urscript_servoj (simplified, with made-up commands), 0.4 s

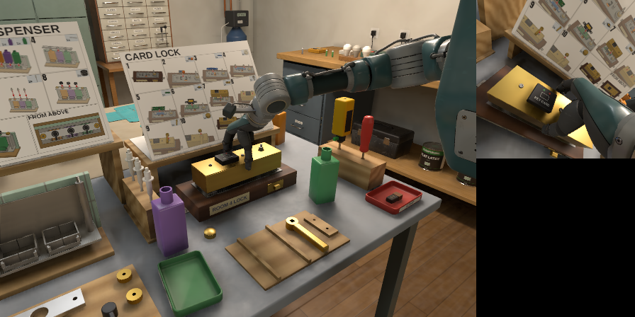R joints 72 16 -92 84 38 -67 77, 609 79 901, -1 4 -100, 100 7 0, 72, tips 15 3 125, 24 90 125, 7 90 125, -10 43 56, -22 42 51. Torso joints 752. Camera -85 472 1288, 78 -44 -44, -50 -87 -1
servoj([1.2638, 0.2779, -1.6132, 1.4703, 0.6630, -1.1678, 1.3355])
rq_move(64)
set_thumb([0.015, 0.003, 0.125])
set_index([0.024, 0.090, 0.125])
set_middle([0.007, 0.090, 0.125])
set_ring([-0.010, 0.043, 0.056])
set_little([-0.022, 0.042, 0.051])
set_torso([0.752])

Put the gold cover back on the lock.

servoj([1.2604, 0.2776, -1.6133, 1.4686, 0.6601, -1.1652, 1.3363])
rq_move(104)
set_thumb([0.017, 0.041, 0.120])
set_index([0.023, 0.070, 0.124])
set_middle([0.006, 0.071, 0.122])
